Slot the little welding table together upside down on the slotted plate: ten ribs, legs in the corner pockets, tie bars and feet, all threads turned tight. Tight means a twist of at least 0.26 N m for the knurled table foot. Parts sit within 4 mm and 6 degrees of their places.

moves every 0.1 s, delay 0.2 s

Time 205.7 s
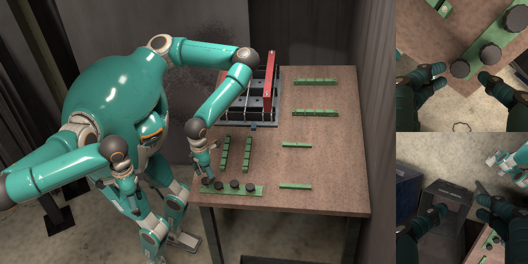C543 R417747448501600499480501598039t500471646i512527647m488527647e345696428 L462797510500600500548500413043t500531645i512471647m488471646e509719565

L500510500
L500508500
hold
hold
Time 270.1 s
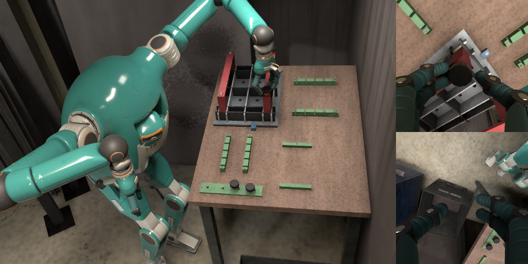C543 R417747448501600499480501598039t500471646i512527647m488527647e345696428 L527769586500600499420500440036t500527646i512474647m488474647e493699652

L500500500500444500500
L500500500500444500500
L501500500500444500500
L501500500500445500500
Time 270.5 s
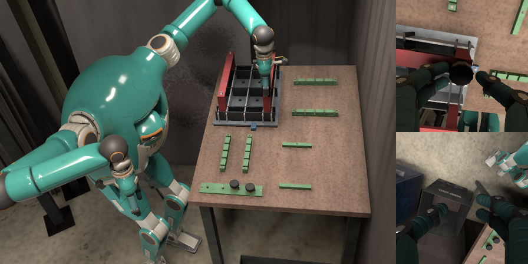C543 R417747448501600499480501598039t500471646i512527647m488527647e345695428 L527768586500600499502499400037t500528646i512474647m488474647e493699652

L500500500500445500500e499497499
L500500500500445500500
L500499500499444499500
L500499500500444499500
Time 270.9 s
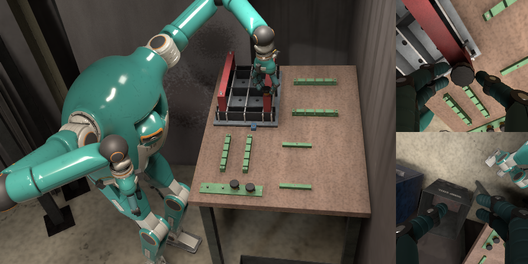C543 R417747448501600499480501598039t500471646i512527647m488527647e345696428 L527769586500600499575500434037t500528646i512474647m488474647e493699652

L500500500500445500500
L501501500499445500500
L501500501499444500500
L500500501500445500500
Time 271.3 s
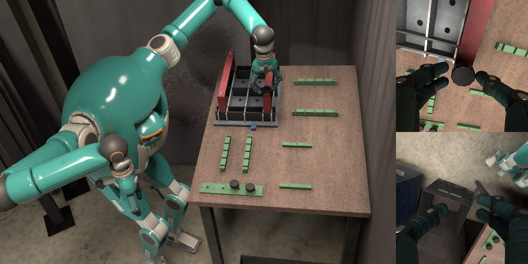C543 R417747448501600499480501598039t500471646i512527647m488527647e345697428 L527768586501600499599499511037t500528646i512474647m488474647e493699652

L499500501500445500500e500497499
L499500500500444500500
L500500500499444500500
L500501500499445500500
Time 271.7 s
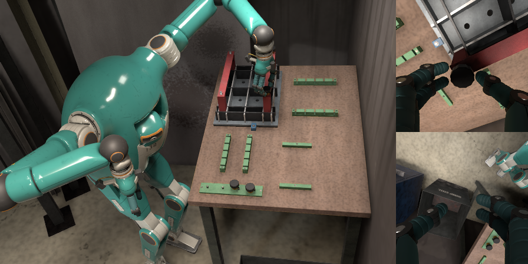C543 R417747448501600499480501598039t500471646i512527647m488527647e345696428 L527769586501600499567500574037t500528646i512474647m488474647e492699652

L500500500500449500500
L500500500500468500500
L500500500500488500500
hold
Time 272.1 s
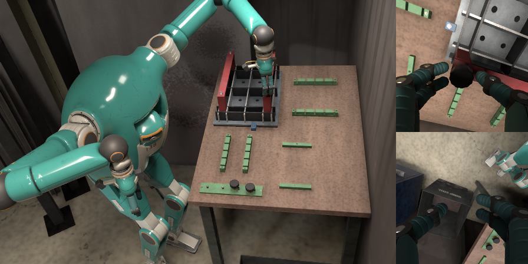C543 R417747448501600499480501598039t500471646i512527647m488527647e345695428 L527769586500600499486501599037t500528646i512474647m488474647e492699652

Lt500495500i500504500m500504500
Lt500494500i500505500m500505500
Li500505500m500505500
Lt500496498i500503499m500502499
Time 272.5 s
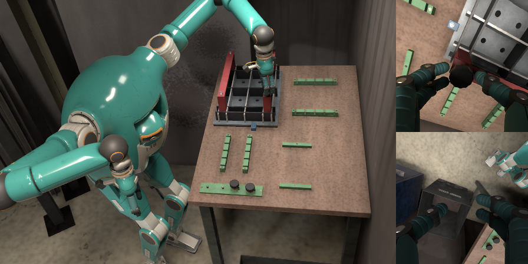C543 R417747448501600499480501598039t500471646i512527647m488527647e345695428 L527769586500600499481501598032t500525646i512476647m488475647e492699652

Lt500488495i500507497m500508497
Lt500485494i500509496m500511496
Li500509497
Lt500485494i500510497m500512496
Lt500484494
Lt500483494i500511497m500513496
hold
L500499500500504500500
L500499500500523500500
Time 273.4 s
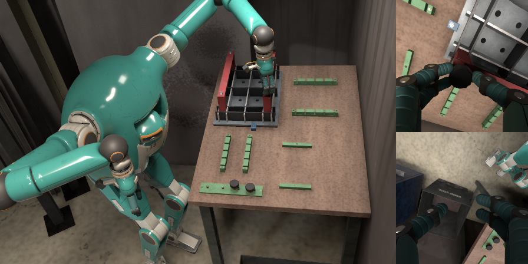C543 R417747448501600499480501598039t500471646i512527647m488527647e345695428 L527769586500600499481501598024t500521645i512480645m488478646e492699652

L500499499500544500500t500485495m500512497
L500499499500554500500
L500499499500555500500t500486495i500509497m500511497e499497499
L500500499500555500500t500487495m500510497
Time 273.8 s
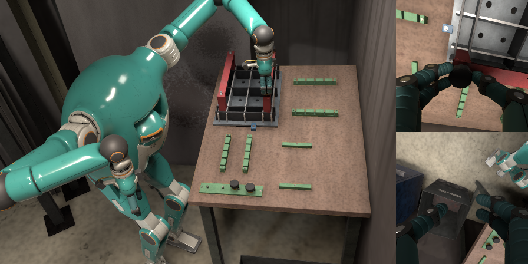C543 R417747448501600499480501598039t500471646i512527647m488527647e345695428 L527769586500600499515501599024t500521645i512480646m488478646e492699652

L500499499501556500500t500488496i500508498m500509497
L500500499501556500500t500487496m500510497
L499500499500556500500t500485495i500509497m500511497
L499500499500556500500t500484494i500510496m500512496
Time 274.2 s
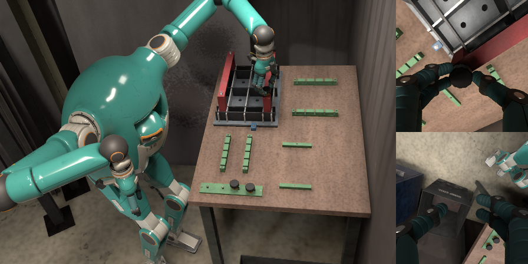C543 R417747448501600499480501598039t500471646i512527647m488527647e345696428 L527769586501600499583500555025t500521645i512480646m488479646e492699652

L499500499501556500500t500485495i500509497m500511497
L499500499501556500500t500486495m500510497
L499500499500556501500t500487495i500508497
L499500499500555501500e500497499
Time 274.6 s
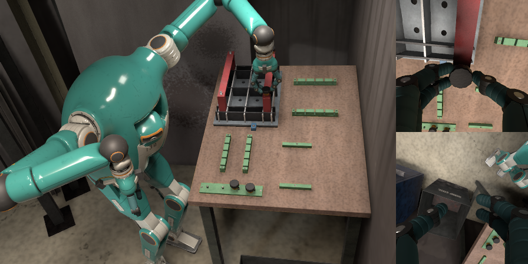C543 R417747448501600499480501598039t500471646i512527647m488527647e345696428 L527769586501600499597499475024t500521645i512481646m488479646e493699652

L499500500500556500500t500490496i500506498m500508497
L499500500500556500500t500492498i500505499m500507498
L499500500501556500500t500491497i500506498
L499500500501555500500t500490496i500507498m500509497
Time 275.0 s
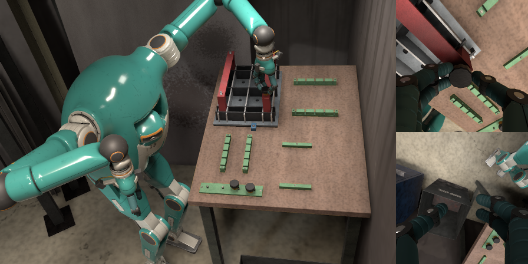C543 R417747448501600499480501598039t500471646i512527647m488527647e345695429 L527769586500600499556499417025t500521645i512480646m488478646e493699652

L499500501500555500500
L500500501500556500500
L500500501500556500500t500489496
L500499500500556500500t500487496i500508498m500510497
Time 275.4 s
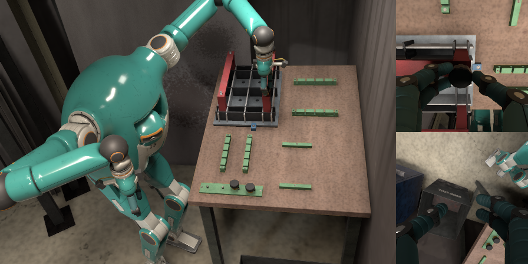C543 R417747448501600499480501598039t500471646i512527647m488527647e345695428 L527769586500600499465499406025t500521645i512480646m488478646e493699652

L500500500500556500500e499497499
L500500501500556500500i500509498m500511497
L499499501501555500500i500509497
L499500501501555500500
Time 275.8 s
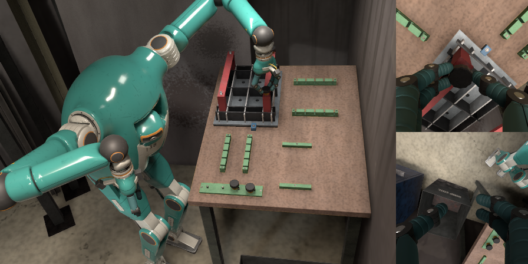C543 R417747448501600499480501598039t500471646i512527647m488527647e345696428 L527769586500600499407500464025t500521645i512480646m488479646e493699652

L500500500500556500500t500491497i500506498m500508498
L501500500500556500500t500497499i500502499m500503499
L501500500501552500500t500501500i500499500m500499500
L500499500501531500500t500502500i500498500m500498500
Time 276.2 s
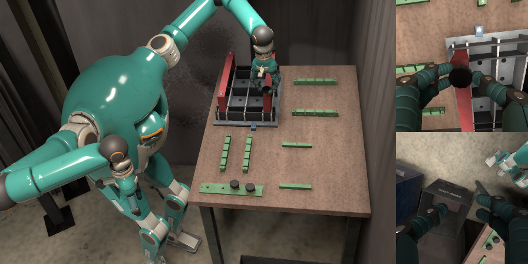C543 R417747448501600499480501598039t500471646i512527647m488527647e345696428 L527769586501600499410501544025t500521645i512480646m488478646e492700653

L500500500500506500500t500503500i500497500m500497500
L500500500499478500500t500503500i500497500m500496500
L500500500499456500500i500497500m500497500
L500500500500446500500t500502500m500499500e500498499
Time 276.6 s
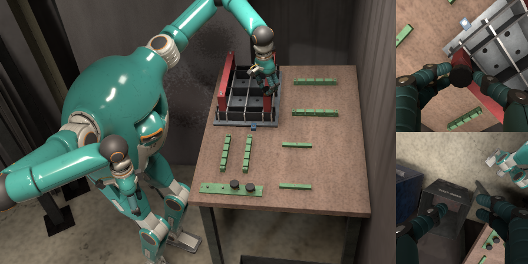C543 R417747448501600499480501598039t500471646i512527647m488527647e345696428 L527769586501600499440501580030t500524645i512478646m488476647e492700653

L500500500500445500500i500498500
L500499499500445500500t500501500
L499500500499444500500t500501500
L500500499499445500500
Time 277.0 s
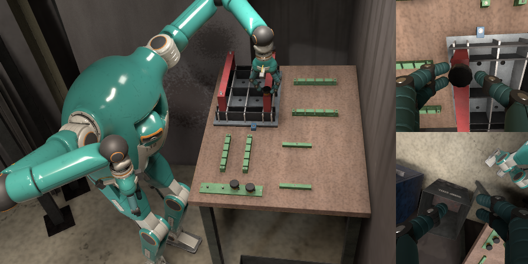C543 R417747448501600499480501598039t500471646i512527647m488527647e345696428 L527769586501600499404501529035t500526645i512475646m488474647e492699652

L500500500500445500500
L500500499500445500500e500497499
L500500499500444500500
L500500499499444500500
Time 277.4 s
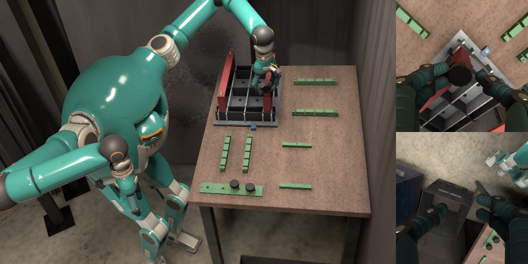C543 R417747448501600499480501598039t500471646i512527647m488527647e345696428 L527769586500600499414500449036t500527645i512474646m488474647e493700652

L500501500500444500500
L500500501500445500500
L501500500500445500500
L501500500500445499500
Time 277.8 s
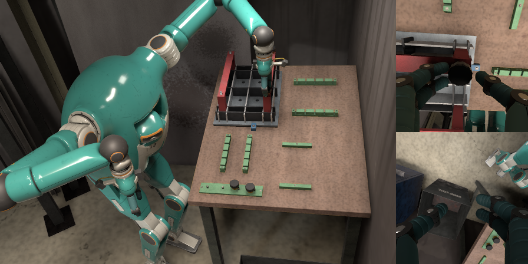C543 R417747448501600499480501598039t500471646i512527647m488527647e345696428 L527769586500600499492499400036t500527645i512474646m488474647e493699652

L500500500500445499500
L500500500499445500500e498496500
L501500500499444500500
L501499500500444500500
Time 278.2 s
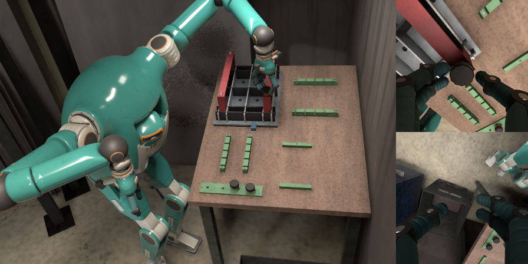C543 R417747448501600499480501598039t500471646i512527647m488527647e345696428 L527769586501600499568499426036t500527645i512474646m488474647e493700652

L500500501500444500500
L500500501500445500500
L499500501499445500500
L500500500499445500500
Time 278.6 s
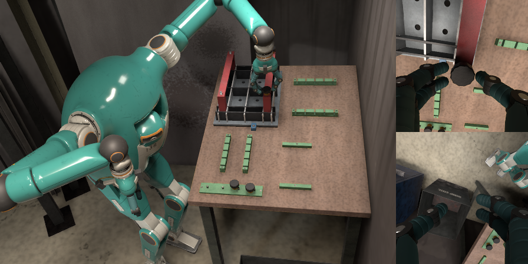C543 R417747448501600499480501598039t500471646i512527647m488527647e345696428 L527769586501600499600499491036t500527645i512474646m488474647e493699652

L500500500500445500500
L500500500500444500500
L500500500500444500500e499497500
L500500500499445500500
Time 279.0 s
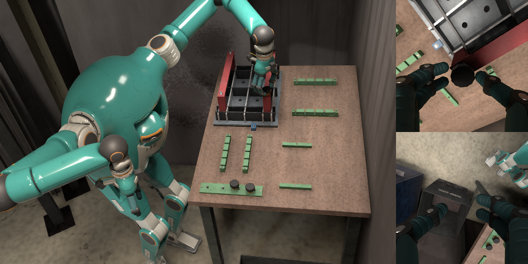C543 R417747448501600499480501598039t500471646i512527647m488527647e345696428 L527769586501600499574500567036t500527645i512474646m488474647e493699652

L499500500499449500500
L499501501500467500500
hold
hold
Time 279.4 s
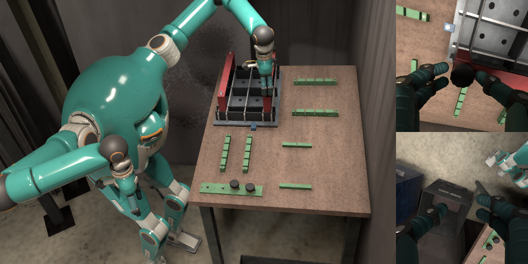C543 R417747448501600499480501598039t500471646i512527647m488527647e345696428 L527769586500600499492501600036t500527645i512474646m488474647e492699652

Lt500496500i500503500m500504500
Lt500495500i500504500m500505500
Lt500495500m500505500
Lt500495500i500504500m500505500
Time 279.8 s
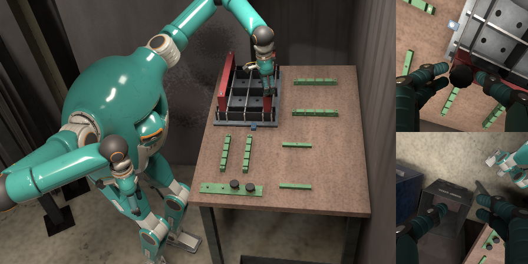C543 R417747448501600499480501598039t500471646i512527647m488527647e345696428 L527769586501600499482501598035t500527645i512474646m488474647e492699652

Lt500501500i500504501m500501500
Lt500501500i500504501
Li500505500
L500500500t500493498i500504498m500505498
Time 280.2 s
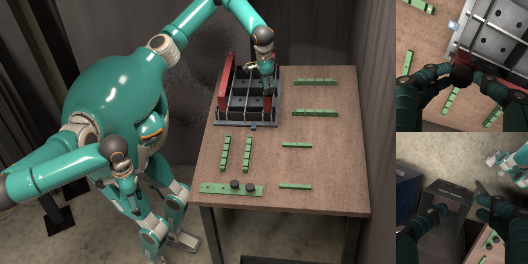C543 R417747448501600499480501598039t500471646i512527647m488527647e345696428 L527769586501600499482501598028t500523646i512479646m488478647e492699652

Lt500479492i500513495m500515495
Lt500469485i500522490m500524491
Lt500473488i500520492m500521492
Lt500477490i500518493m500519493
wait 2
L500499500500521500500
L500499500500543500500
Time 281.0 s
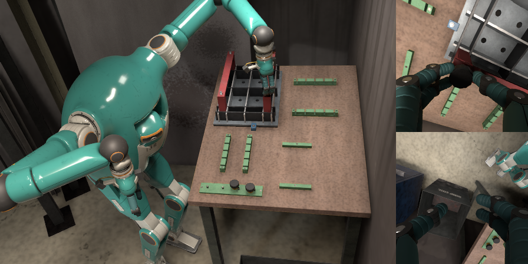C543 R417747448501600499480501598039t500471646i512527647m488527647e345696428 L527769586501600499482501598023t500521645i512482646m488480646e492699652

L500499499501551500500
L500499499501551500500
L500499499500552500500
L500499499500552500500e500497498
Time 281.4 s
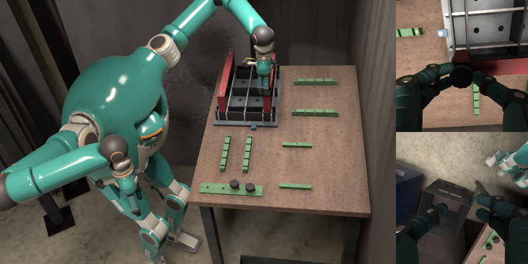C543 R417747448501600499480501598039t500471646i512527647m488527647e345696428 L527769586501600499532501595023t500521645i512482646m488480646e492699652

L500499499501552500500
L500500499501552500500t500475489i500519493m500520493
L500500499500552500500
L499499499500552500500t500472487i500521491m500522492
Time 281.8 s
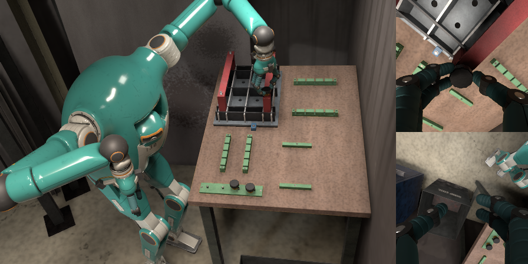C543 R417747448501600499480501598039t500471646i512527647m488527647e345696428 L527769586501600499589500545023t500522645i512482646m488480646e492699652

L499500499501552500500t500469484i500524489m500524490
L499500499501551500500t500468483i500525489m500526489
L499500499500552500500
L499499499500552500500
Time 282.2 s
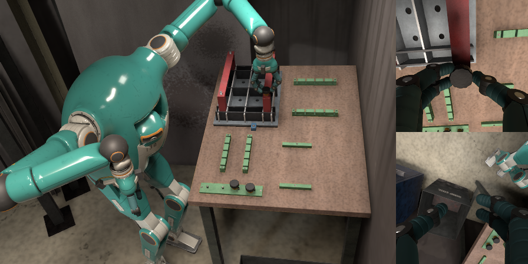C543 R417747448501600499480501598039t500471646i512527647m488527647e345696428 L527769586501600499592499460023t500521645i512482646m488480646e493699652

L499500499500552500500
L499500500500552500500t500470485i500523490m500524490e499497499
L499500500500552500500t500476489i500519492m500520492
L500500500500552500500t500478490i500518493m500519493
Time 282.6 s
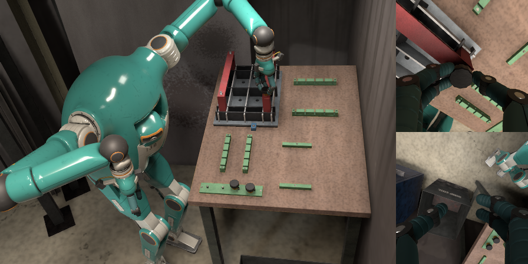C543 R417747448501600499480501598039t500471646i512527647m488527647e345696428 L527769586500600499546499411023t500521645i512482646m488480646e493700652

L500500500500552500500
L499500500500552500500
L499499500500552500500
L499499500500552500500
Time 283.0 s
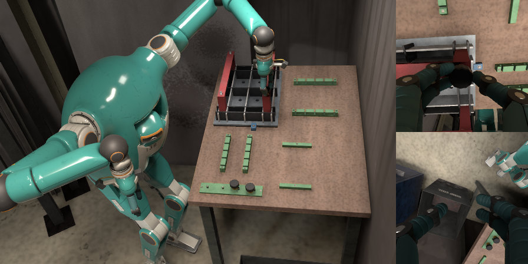C543 R417747448501600499480501598039t500471646i512527647m488527647e345696428 L527769586500600499461499408023t500521645i512482646m488480646e493699652

L500500500500551500500
L500500501500552500500
L500500501500552500500
L499499501501552500500e499497500
